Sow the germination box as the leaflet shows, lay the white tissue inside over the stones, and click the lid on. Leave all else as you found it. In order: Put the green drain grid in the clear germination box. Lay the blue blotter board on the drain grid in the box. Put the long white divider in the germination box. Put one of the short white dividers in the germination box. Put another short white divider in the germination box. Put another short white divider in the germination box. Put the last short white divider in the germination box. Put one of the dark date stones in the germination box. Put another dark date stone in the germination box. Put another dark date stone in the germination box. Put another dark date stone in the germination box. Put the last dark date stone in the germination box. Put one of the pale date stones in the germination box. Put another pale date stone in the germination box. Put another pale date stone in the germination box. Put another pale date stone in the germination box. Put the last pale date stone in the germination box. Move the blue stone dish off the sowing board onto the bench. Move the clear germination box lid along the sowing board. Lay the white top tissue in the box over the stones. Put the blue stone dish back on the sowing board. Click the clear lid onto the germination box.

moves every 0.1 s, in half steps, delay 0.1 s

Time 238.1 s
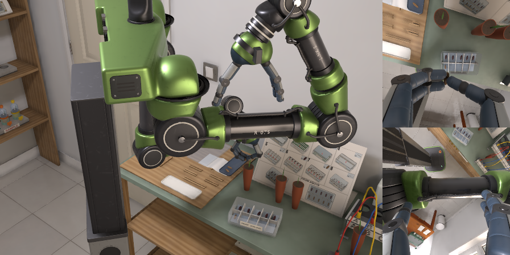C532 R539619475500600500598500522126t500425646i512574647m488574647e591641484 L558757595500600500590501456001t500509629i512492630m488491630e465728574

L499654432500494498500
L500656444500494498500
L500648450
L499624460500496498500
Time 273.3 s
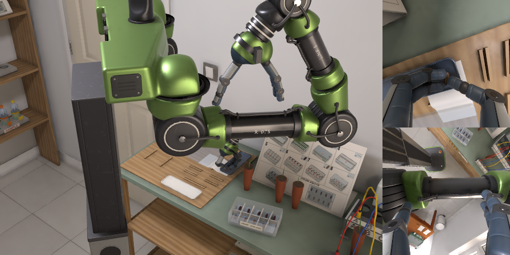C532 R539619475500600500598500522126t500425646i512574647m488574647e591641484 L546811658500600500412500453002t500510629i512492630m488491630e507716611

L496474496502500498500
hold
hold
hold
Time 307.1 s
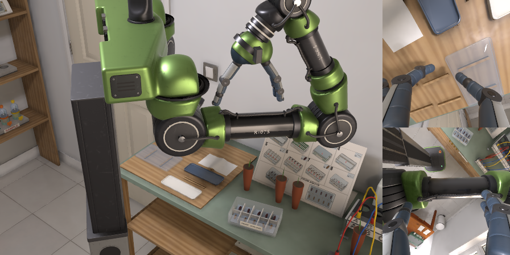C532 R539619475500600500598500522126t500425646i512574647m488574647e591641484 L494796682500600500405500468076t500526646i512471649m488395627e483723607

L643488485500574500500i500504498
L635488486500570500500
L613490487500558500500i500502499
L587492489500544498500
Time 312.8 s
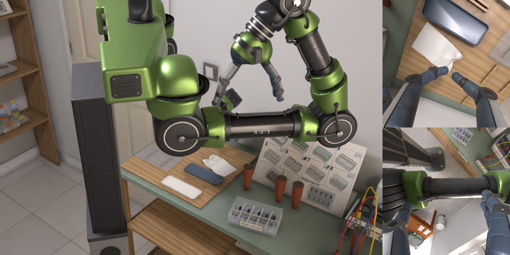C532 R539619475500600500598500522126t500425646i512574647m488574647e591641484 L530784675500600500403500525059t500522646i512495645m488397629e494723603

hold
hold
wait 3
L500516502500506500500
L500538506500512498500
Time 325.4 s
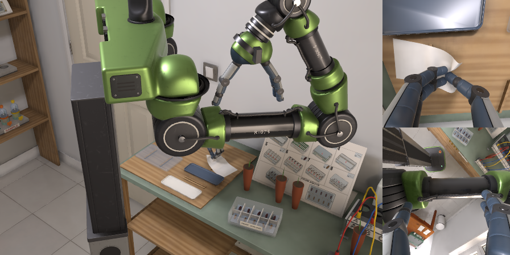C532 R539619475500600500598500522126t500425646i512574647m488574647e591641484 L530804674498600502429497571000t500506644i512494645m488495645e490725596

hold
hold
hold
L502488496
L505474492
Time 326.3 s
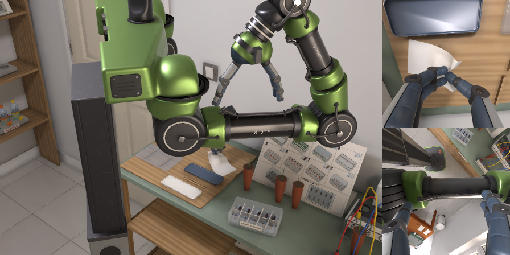C532 R539619475500600500598500522126t500425646i512574647m488574647e591641484 L532797672498600502430497571000t500506644i512494645m488495645e489726594

L512438479
L512434475498500498500
L510430469496498498500
L507430465496492496500
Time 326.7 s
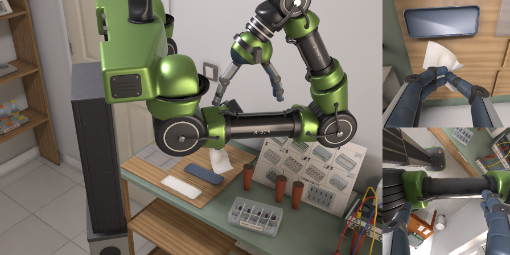C532 R539619475500600500598500522126t500425646i512574647m488574647e591641484 L534787669498600502429497571000t500506644i512494645m488495645e488726592

L501436458496472496500
L494446452498452496500
L488462451503442492500
L486476453509440487500
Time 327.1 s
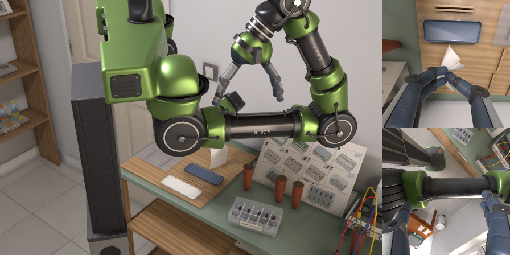C532 R539619475500600500598500522126t500425646i512574647m488574647e591641484 L535776662501600501419500558000t500506644i512494645m488495645e487727590

L482484453516444477500
L482488453522448468500
L480488453523450460500
L480490453523448454500
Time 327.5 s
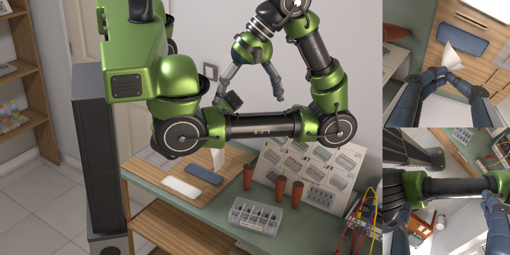C532 R539619475500600500598500522126t500425646i512574647m488574647e591641484 L533773655510599510406506533000t500506644i512494645m488495645e481728585

L480490453518442448500
L482492453512436445500
L484490453506428441500
L486492453497422440500
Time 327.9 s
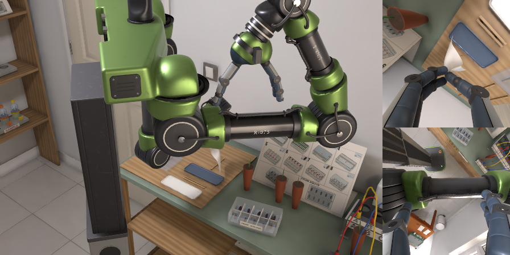C532 R539619475500600500598500522126t500425646i512574647m488574647e591641484 L531771647533589530406535500000t500506644i512494645m488495645e466728569

L488492451489412439500
L492494448479406437500
L496494448467400442500
L498494448456398447500
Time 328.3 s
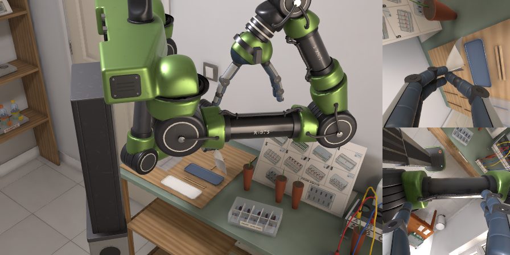C532 R539619475500600500598500522126t500425646i512574647m488574647e591641484 L530770639544578545435562456000t500506644i512494645m488495645e457725559

L500494448444400456500
L504494448437404467500
L508494445434410479500
L510496443433420489500
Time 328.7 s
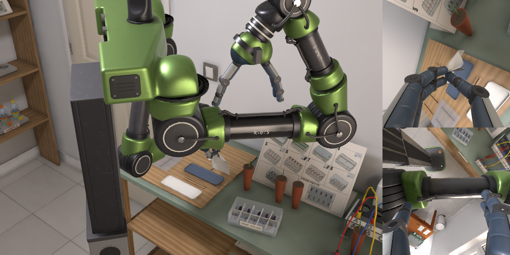C532 R539619475500600500598500522126t500425646i512574647m488574647e591641484 L530769632538580545482555418000t500506644i512494645m488495645e456724556

L514496443434430501500
L516498443437440511500
L519498440441448521500
L521500438448456528500
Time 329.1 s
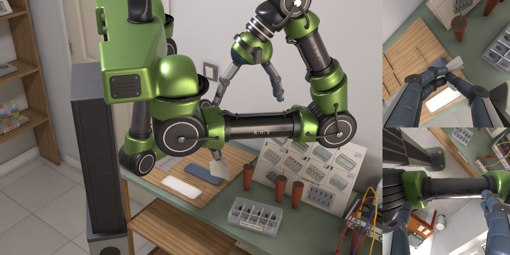C532 R539619475500600500598500522126t500425646i512574647m488574647e591641484 L532769622524593526522521405000t500506644i512494645m488495645e458725559

L521502434456456529500
L523502434466454527500
L521502432477444518500
L521502430489434509500
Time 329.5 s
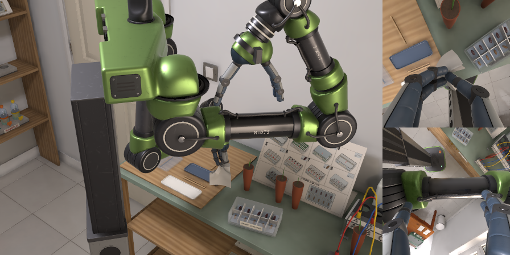C532 R539619475500600500598500522126t500425646i512574647m488574647e591641484 L536770611505600504545502411000t500506644i512494645m488495645e462727566

L519502428496426502500
L519502430498424498500
L517502434500428496500
L517502440500434496500
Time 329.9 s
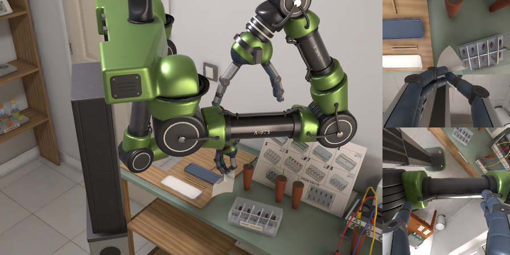C532 R539619475500600500598500522126t500425646i512574647m488574647e591641484 L539770599499600500576501435000t500506644i512494645m488495645e454725565

L514502453500446498500
L512500467500460498500
L505500482500476498500
hold
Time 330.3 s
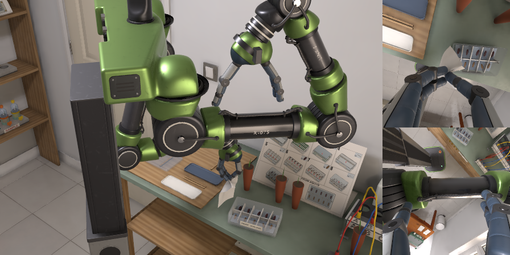C532 R539619475500600500598500522126t500425646i512574647m488574647e591641484 L542771591499600500593500463000t500506644i512494645m488495645e446723566

L498500496
hold
hold
hold
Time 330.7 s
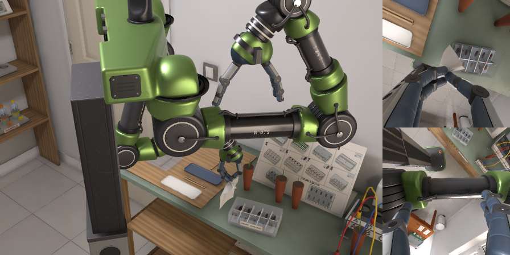C532 R539619475500600500598500522126t500425646i512574647m488574647e591641484 L542771590500600500595500468000t500506644i512494645m488495645e444723567

hold
hold
L496500502
hold
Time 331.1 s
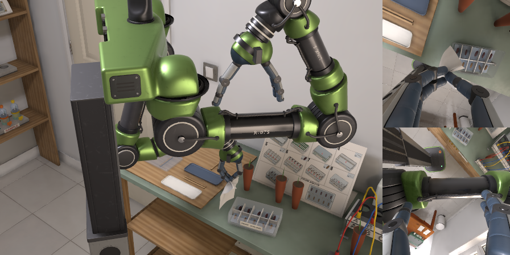C532 R539619475500600500598500522126t500425646i512574647m488574647e591641484 L542771590500600500595500468000t500506644i512494645m488495645e444723567

hold
L498500500
hold
hold
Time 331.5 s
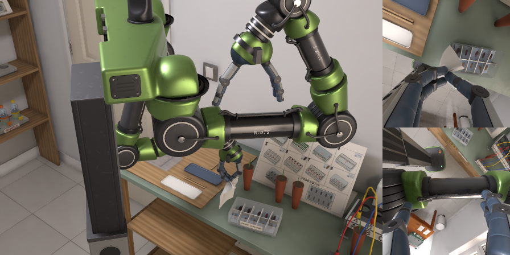C532 R539619475500600500598500522126t500425646i512574647m488574647e591641484 L542771590500600500595500468000t500506644i512494645m488495645e444723567

L513508493
L529518486
L544526479
L552530476
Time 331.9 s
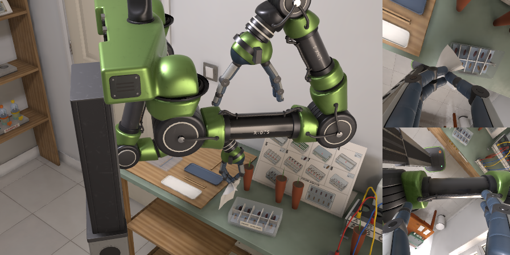C532 R539619475500600500598500522126t500425646i512574647m488574647e591641484 L545773589500600500595500468000t500506644i512494645m488495645e445724568

L554532476
L556534476
L554534476
L554534476
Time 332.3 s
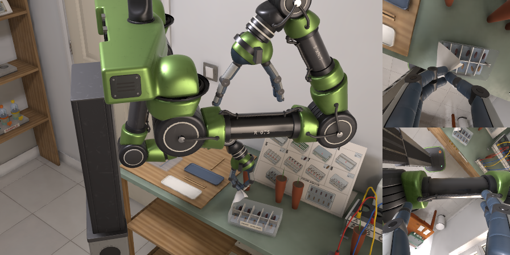C532 R539619475500600500598500522126t500425646i512574647m488574647e591641484 L556779584500600500595500468000t500506644i512494645m488495645e454726574

L554534476
L554536476
L552538476
L552540478
